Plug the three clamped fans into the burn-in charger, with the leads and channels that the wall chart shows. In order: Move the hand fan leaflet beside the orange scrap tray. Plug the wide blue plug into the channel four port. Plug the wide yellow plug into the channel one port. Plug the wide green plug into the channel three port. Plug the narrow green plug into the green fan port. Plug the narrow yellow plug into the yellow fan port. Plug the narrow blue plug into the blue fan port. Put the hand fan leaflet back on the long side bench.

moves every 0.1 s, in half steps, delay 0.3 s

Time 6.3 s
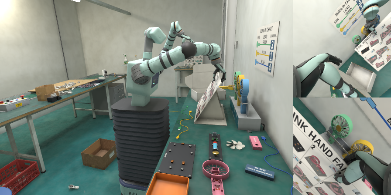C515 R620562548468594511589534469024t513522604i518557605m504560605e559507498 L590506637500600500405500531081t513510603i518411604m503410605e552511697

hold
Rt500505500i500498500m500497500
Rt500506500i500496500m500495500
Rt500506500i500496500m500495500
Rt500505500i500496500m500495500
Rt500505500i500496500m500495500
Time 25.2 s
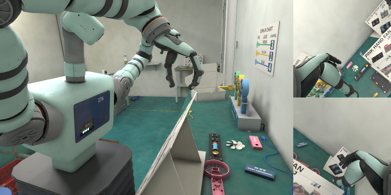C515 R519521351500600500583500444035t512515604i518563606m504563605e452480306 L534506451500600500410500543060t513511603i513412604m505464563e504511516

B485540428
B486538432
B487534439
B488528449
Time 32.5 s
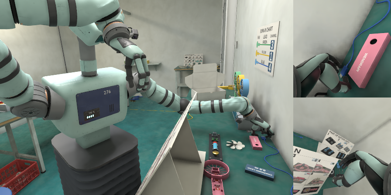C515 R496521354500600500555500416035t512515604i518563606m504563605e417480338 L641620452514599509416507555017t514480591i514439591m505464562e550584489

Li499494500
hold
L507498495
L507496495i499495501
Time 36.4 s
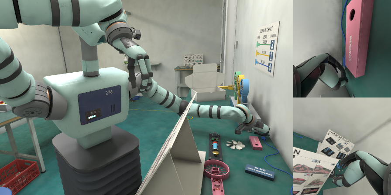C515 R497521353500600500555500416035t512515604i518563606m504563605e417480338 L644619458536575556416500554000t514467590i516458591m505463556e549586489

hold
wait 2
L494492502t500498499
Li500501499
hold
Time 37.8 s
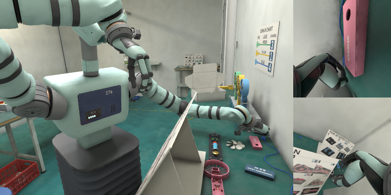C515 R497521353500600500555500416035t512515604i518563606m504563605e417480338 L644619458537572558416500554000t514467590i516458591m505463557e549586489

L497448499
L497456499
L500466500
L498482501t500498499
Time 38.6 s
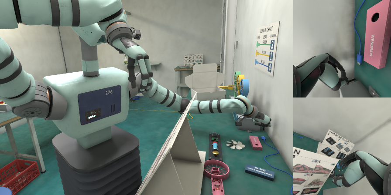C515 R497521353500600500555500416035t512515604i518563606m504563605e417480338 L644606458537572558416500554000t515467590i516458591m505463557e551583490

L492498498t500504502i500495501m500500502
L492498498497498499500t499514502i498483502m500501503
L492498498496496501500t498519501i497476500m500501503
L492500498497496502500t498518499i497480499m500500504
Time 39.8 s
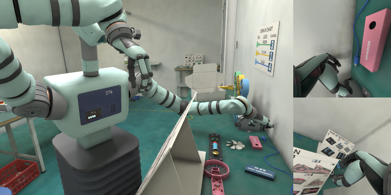C515 R497521353500600500555500416035t512515604i518563606m504563605e417480338 L641608457532576557413500549027t513488590i513433591m505464562e550586488

hold
hold
hold
hold
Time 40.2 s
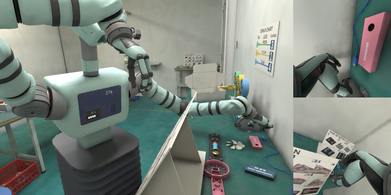C515 R497521353500600500555500416035t512515604i518563606m504563605e417480338 L640609457530577557412500548027t513488590i513433591m505464562e549586488

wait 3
L496496498492500503500t500504502i500495503
L495498496487502506500t500510508i500489510
L493500497482502510500t500513513i500488514
L493500497476502511500t500511511
L493500497475502513500t500507507
L493502497477502513500t501502502i500498501
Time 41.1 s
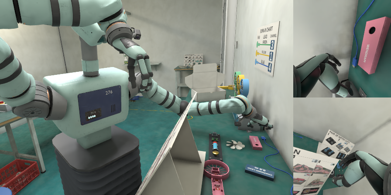C515 R497521353500600500555500416035t512515604i518563606m504563605e417480338 L640609456528581551412500548037t513494595i513425598m505464562e549586488

L493502497477502513500t500501501i500498500
L492502496476502514500
L492500496476502514500
L493500497477502513500
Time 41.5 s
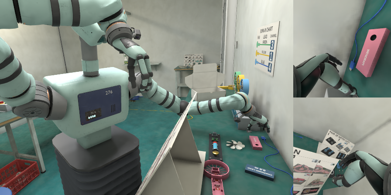C515 R497521353500600500555500416035t512515604i518563606m504563605e417480338 L639611455520591535413500550050t513503605i513418606m505464562e549586489

L493500497482500510500
L496500498487500506500
hold
L497494499
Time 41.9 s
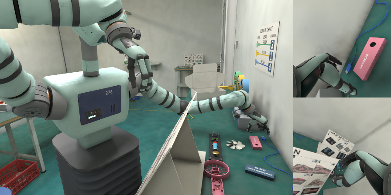C515 R497521353500600500555500416035t512515604i518563606m504563605e417480338 L637612454511598519414500551051t513504605i513417605m505464562e549586490

hold
hold
hold
hold
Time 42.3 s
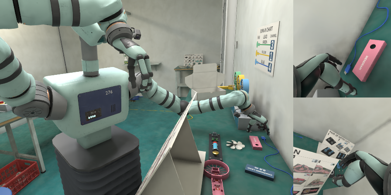C515 R497521353500600500555500416035t512515604i518563606m504563605e417480338 L637612454509598515414500551051t513504605i513417605m505464562e549586489

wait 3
L497500499
L496506498
L498510497
L498512497
L499512498
L497512499
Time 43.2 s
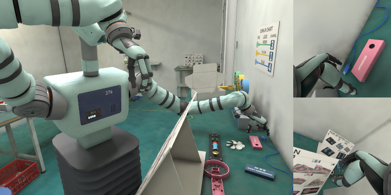C515 R497521353500600500555500416035t512515604i518563606m504563605e417480338 L637614453509598515414500551051t513504605i513417605m505464562e549587489

L492508503
L487506506
L487500509
L486498512
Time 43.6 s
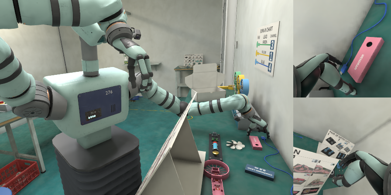C515 R497521353500600500555500416035t512515604i518563606m504563605e417480338 L637617453509598515414500551051t513504605i513417605m505464562e548587489

L485496513
L486496515
L488496511
L492496506
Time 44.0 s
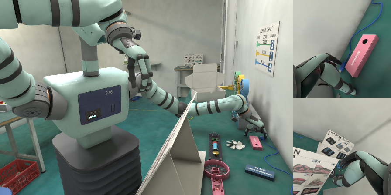C515 R497521353500600500555500416035t512515604i518563606m504563605e417480338 L634618455509598515414500551051t513504605i513417605m505464562e546589492

L495496503
hold
hold
L497492499t500499499i500502499
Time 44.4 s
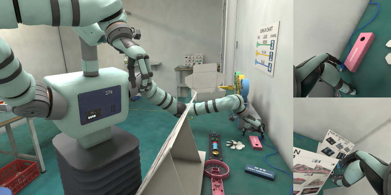C515 R497521353500600500555500416035t512515604i518563606m504563605e417480338 L633618457509598515414500551051t513504605i513417605m505464562e545590494

L500486500499500503500t500496496i500508492
L500482500t500491491i500512487
L502482499t500488487i500511487
L504482499500496500500t500489489i501509492
L506482498498494501500t500490493i501510497
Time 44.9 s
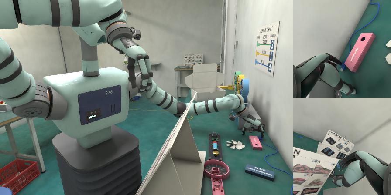C515 R497521353500600500555500416035t512515604i518563606m504563605e417480338 L633617457508599515414500551047t513502604i513421604m505464562e545589493

L508482497497492499500t501491497i501506499
L511486498496490501500i501505500
L511486498497490502500i500503500
L512486497497490502500t500499500
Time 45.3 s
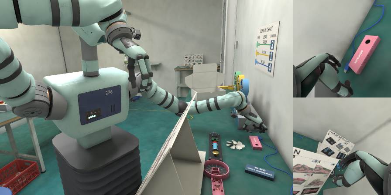C515 R497521353500600500555500416035t512515604i518563606m504563605e417480338 L634614457507599514413499549027t513489592i513435592m505464562e547587492

L512486497496490501500
L511488498496488501500t500498500
L506490498497490499500t500499499i501503499
L503490498t500499500i500500501
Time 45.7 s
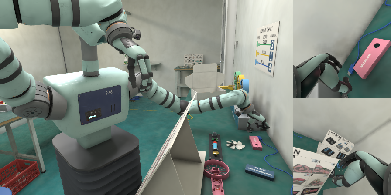C515 R497521353500600500555500416035t512515604i518563606m504563605e417480338 L638612456504599512409499541018t514482591i514440591m505464562e550585489

L502492499500498500500t500499500i500499500
hold
Li500499500
hold
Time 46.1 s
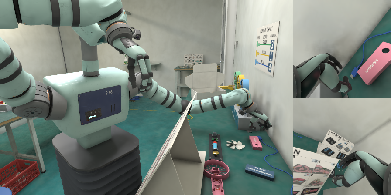C515 R497521353500600500555500416035t512515604i518563606m504563605e417480338 L639611455504599510407500536016t514481590i514442591m505464562e551584488

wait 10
L494504499496498501500
L493514497489494502500
L494522495488492503500
L494528495488492503500
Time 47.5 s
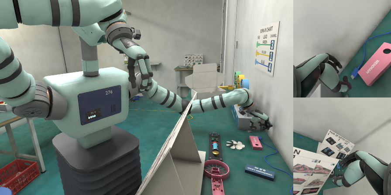C515 R497521353500600500555500416035t512515604i518563606m504563605e417480338 L640611455503599510406500535015t514480590i514440592m505464562e551585487

L495532496489494502500
L496530498
L495520496
L495508493
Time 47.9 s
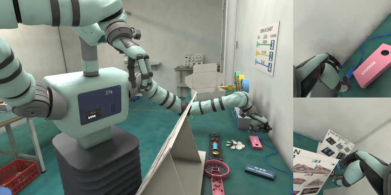C515 R497521353500600500555500416035t512515604i518563606m504563605e417480338 L639617454500600501405500530015t514480590i514440592m505464562e549587487

L495500493
hold
hold
L498496501
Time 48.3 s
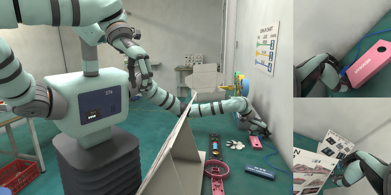C515 R497521353500600500555500416035t512515604i518563606m504563605e417480338 L638621453500600500404500530015t514480590i514440592m505464562e548588486

Lt500498500i500503500
Lt500495500i500505500
Li500505500
Lt501497500i501505500
Lt501498500i501505500
Li501505500
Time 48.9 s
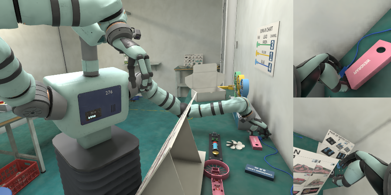C515 R497521353500600500555500416035t512515604i518563606m504563605e417480338 L639621453500600500405500530013t514479591i514443592m505464562e548588486

Lt500498500i500505500
Lt500502500i500501500
Lt500499498i500502498m500500499
Lt500496498i501504497m500500497
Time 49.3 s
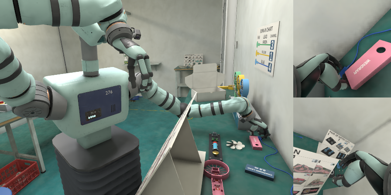C515 R497521353500600500555500416035t512515604i518563606m504563605e417480338 L639621453500600500405500530007t515475591i515448592m505464562e548588486

Lt500494497i501505497
Lt500495498m500500497
Lt501494498i501506498m500500497
hold
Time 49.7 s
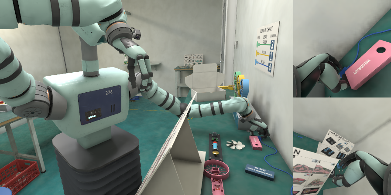C515 R497521353500600500555500416035t512515604i518563606m504563605e417480338 L639621453500600500405500530006t515475590i515450591m506464561e548588486

Lm500500497
L498496501502500499500t500495498i501505498
L500494507512500497500t500496498i501504498m500500497
L502494513524500493500t500497499
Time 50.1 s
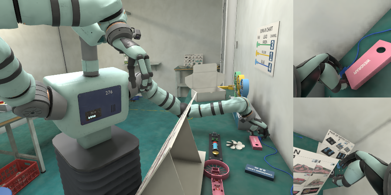C515 R497521353500600500555500416035t512515604i518563606m504563605e417480338 L639621453500600500405500530005t515475590i515450591m506464557e548588486

L503496515536500490500i500503499m500499498
L503496515544498487500t500498499m500499500
L501494512547498484500
L499496506547500484500m500500502
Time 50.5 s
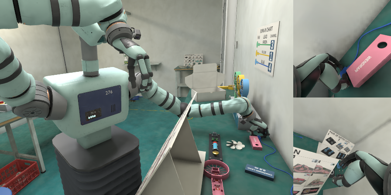C515 R497521353500600500555500416035t512515604i518563606m504563605e417480338 L640621455505599516405500530005t515475590i515450592m506463554e549588486

L498496501547500484500i500502499
L498496501546500485500
L498496501538500488500t500499500m500500501
L496496501526500492500
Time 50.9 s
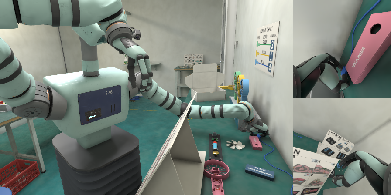C515 R497521353500600500555500416035t512515604i518563606m504563605e417480338 L640621458514588546404500529006t515475590i515450592m506463555e549588484

L497496499512500497500
Lm500500501
hold
hold
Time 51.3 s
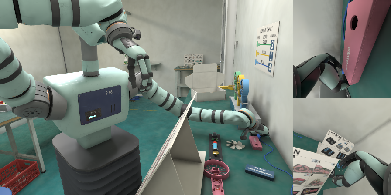C515 R497521353500600500555500416035t512515604i518563606m504563605e417480338 L641620459520572566404500529006t515475591i515450592m506463556e550588480

Lt501496498i501504498
Lt501493497i502507496m500500499
Lt501491496i502509495m500500498
L496494501t501491496
L496484501m500500498
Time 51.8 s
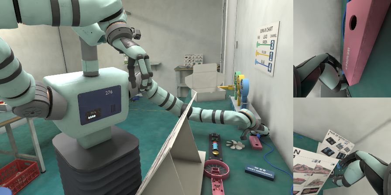C515 R497521353500600500555500416035t512515604i518563606m504563605e417480338 L641620459520572566404500529005t515475590i515450592m506463557e550588480

L496470501502500499500m500500498
L497454499t501490496i501510495
L498446501m500499499
L497454502t501489495m500499499
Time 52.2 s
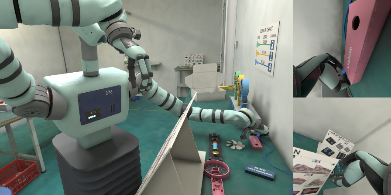C515 R497521353500600500555500416035t512515604i518563606m504563605e417480338 L641619459520572566404500529005t515474590i516450591m506463555e550588480

L497468502
L497482499t501488494i502511494
hold
hold
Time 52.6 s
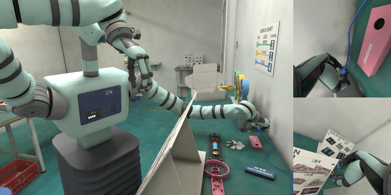C515 R497521353500600500555500416035t512515604i518563606m504563605e417480338 L640609459520572567404500529006t515475591i515450592m506462553e551587481

L492472503499510498500t501487494i502512493
L484446509499522498500
L474432515500534500500t501485493i501513492
L464430522498544501500t503484491i496514490
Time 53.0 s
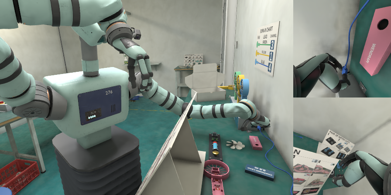C515 R497521353500600500555500416035t512515604i518563606m504563605e417480338 L640606459522572566405500532006t515474591i517451592m506462553e551587482

L453446527498552501500t505482490i496515489e471478602
L444466531498554501500t505481489i500518487
L439482532499556503500
L438490533498556504500t503480488i504518488
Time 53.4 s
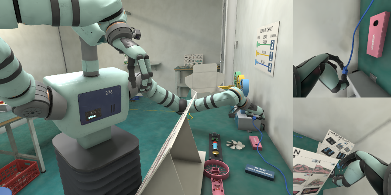C515 R497521353500600500555500416035t512515604i518563606m504563605e417480338 L634594463542572555420501560005t514474591i517450592m506462553e546584500

L444498539498556504500t503480487
L455500543499556506500e442470571
L466504550497556507500e454468556
L479508558497556509500e467472540
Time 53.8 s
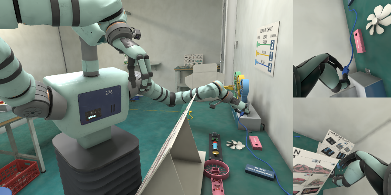C515 R497521353500600500555500416035t512515604i518563606m504563605e417480338 L623592468558573536447500585005t516474592i515451592m506462553e536580517

L498510567498554511500e491476518
L511512573498554511500e516478501
L516516576499554513500e539478486
L519514574500552514500
